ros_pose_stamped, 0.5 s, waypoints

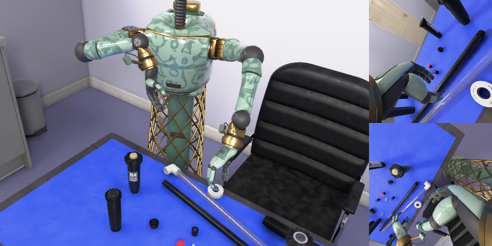R 391 16 279, 62 70 -36, -32 -19 -93, 60, tips 12 3 104, 18 75 106, 3 75 105. L 537 233 114, 13 18 -98, -80 59 0, 36, tips 12 -15 105, 18 -63 105, 4 -63 106. Camera 1330 227 848, -82 -12 -56, -18 98 6
right_pose: {position: {x: 0.3912, y: 0.0155, z: 0.2792}, orientation: {x: -0.754, y: 0.335, z: -0.169, w: 0.540}}
right_gripper: {position: 0.0602}
right_thumb: {thumb_x: 0.0122, thumb_y: 0.0027, thumb_z: 0.1042}
right_index: {index_x: 0.0179, index_y: 0.0754, index_z: 0.1056}
right_middle: {middle_x: 0.0035, middle_y: 0.0755, middle_z: 0.1052}
left_pose: {position: {x: 0.5374, y: 0.2335, z: 0.1140}, orientation: {x: -0.447, y: 0.887, z: 0.052, w: 0.099}}
left_gripper: {position: 0.0356}
left_thumb: {thumb_x: 0.0124, thumb_y: -0.0152, thumb_z: 0.1045}
left_index: {index_x: 0.0177, index_y: -0.0634, index_z: 0.1052}
left_middle: {middle_x: 0.0036, middle_y: -0.0633, middle_z: 0.1056}

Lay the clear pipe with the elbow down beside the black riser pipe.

right_pose: {position: {x: 0.3917, y: 0.0153, z: 0.2790}, orientation: {x: -0.754, y: 0.335, z: -0.169, w: 0.539}}
right_gripper: {position: 0.0605}
right_thumb: {thumb_x: 0.0122, thumb_y: 0.0028, thumb_z: 0.1042}
right_index: {index_x: 0.0180, index_y: 0.0753, index_z: 0.1057}
right_middle: {middle_x: 0.0034, middle_y: 0.0754, middle_z: 0.1052}
left_pose: {position: {x: 0.5378, y: 0.2335, z: 0.1328}, orientation: {x: -0.447, y: 0.888, z: 0.053, w: 0.097}}
left_gripper: {position: 0.0355}
left_thumb: {thumb_x: 0.0126, thumb_y: -0.0147, thumb_z: 0.1045}
left_index: {index_x: 0.0177, index_y: -0.0636, index_z: 0.1052}
